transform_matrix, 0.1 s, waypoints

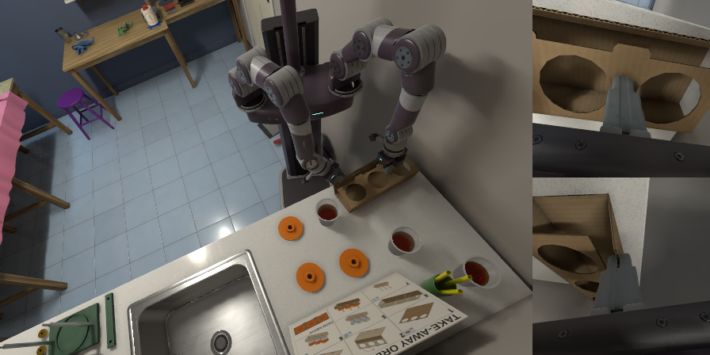R 358 132 77, -2 56 -83, -87 -42 -26, 1. L 341 320 73, 8 3 -100, -42 91 0, 0. Base. Camera 856 -17 998, -50 -14 -85, 3 98 -18
right matrix: 0.491 -0.871 -0.021 0.358 -0.718 -0.418 0.557 0.132 -0.494 -0.258 -0.830 0.077; gripper: 0.001
left matrix: -0.904 -0.420 0.076 0.341 -0.419 0.908 0.034 0.320 -0.083 -0.001 -0.997 0.073; gripper: 0.000
base: 0.000 0.000 0.000

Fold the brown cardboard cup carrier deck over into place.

right matrix: 0.445 -0.890 -0.098 0.364 -0.738 -0.427 0.523 0.136 -0.507 -0.160 -0.847 0.078; gripper: 0.000
left matrix: -0.904 -0.419 0.081 0.338 -0.417 0.908 0.041 0.319 -0.091 0.003 -0.996 0.073
